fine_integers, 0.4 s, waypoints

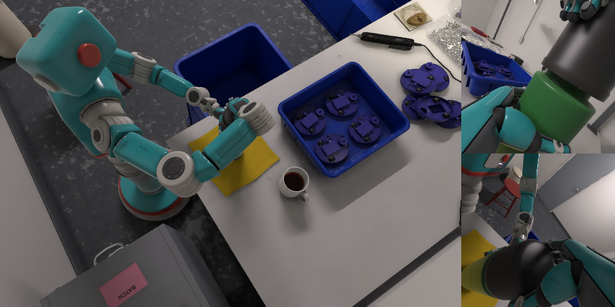R 334 -255 256, -1 -1 -100, 12 99 -1, 63, tips 8 -8 80, 14 72 81, 4 70 82, -8 67 80, -18 66 69. L 329 -253 152, -33 -94 -7, -94 33 0, 63, tips 11 8 81, 13 -72 81, 2 -70 82, -8 -70 80, -19 -69 68. Camera 133 -542 1021, 17 26 -95, 84 -54 0
33424,-25541,25641,-1834,-31316,192,6340,783,-849,8002,1402,7193,8063,356,6989,8222,-812,6730,8008,-1830,6636,6860,32934,-25260,15197,9942,-14068,9293,6340,1140,756,8099,1312,-7164,8098,228,-6973,8225,-845,-6995,8018,-1866,-6855,6765

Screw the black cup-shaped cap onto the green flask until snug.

33256,-25197,25438,-15393,-27353,-42,5422,1185,359,8299,1305,6107,8358,315,6868,8189,-813,6718,8010,-1830,6639,6858,32809,-25414,15233,9954,-14052,9282,5339,1069,-3137,7677,1318,-4556,8409,334,-5778,8323,-753,-6297,8212,-1922,-6686,6842
